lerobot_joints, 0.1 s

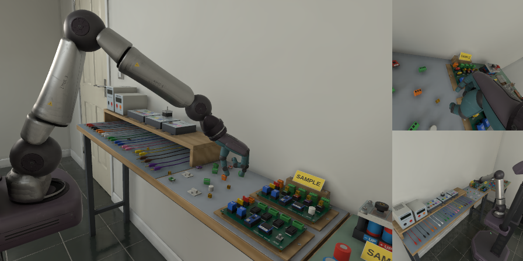R joints 19 23 -15 100 -2 18 13, 537 -288 72, 6 -2 -100, 74 -67 6, 17, tips 15 24 124, 15 69 126, 6 43 74, -10 40 66, -22 39 60. Torso joints 536. Base. Camera -24 -720 375, 65 72 -24, 75 -66 6
{"j1.pos": 19.1, "j2.pos": 22.6, "j3.pos": -14.5, "j4.pos": 99.8, "j5.pos": -1.8, "j6.pos": 18.2, "j7.pos": 13.3, "grip.pos": 18, "thumb_x.pos": 14.8, "thumb_y.pos": 24.3, "thumb_z.pos": 124.5, "index_x.pos": 15.0, "index_y.pos": 69.2, "index_z.pos": 125.6, "middle_x.pos": 5.9, "middle_y.pos": 43.3, "middle_z.pos": 73.9, "ring_x.pos": -9.8, "ring_y.pos": 40.2, "ring_z.pos": 66.3, "little_x.pos": -21.5, "little_y.pos": 39.1, "little_z.pos": 60.0, "t1.pos": 536.4, "forward.pos": 0.0, "left.pos": 0.0, "turn_left.pos": 0.0}

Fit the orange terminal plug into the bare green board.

{"j1.pos": -2.1, "j2.pos": 26.7, "j3.pos": -31.2, "j4.pos": 98.1, "j5.pos": -16.7, "j6.pos": 25.0, "j7.pos": 48.1, "grip.pos": 15, "thumb_x.pos": 14.8, "thumb_y.pos": 25.3, "thumb_z.pos": 124.5, "index_x.pos": 15.0, "index_y.pos": 66.2, "index_z.pos": 125.6, "middle_x.pos": 5.8, "middle_y.pos": 43.5, "middle_z.pos": 74.0, "ring_x.pos": -9.8, "ring_y.pos": 40.2, "ring_z.pos": 65.3, "little_x.pos": -21.5, "little_y.pos": 39.1, "little_z.pos": 59.0, "t1.pos": 535.4, "forward.pos": 0.0, "left.pos": 0.0, "turn_left.pos": 0.0}
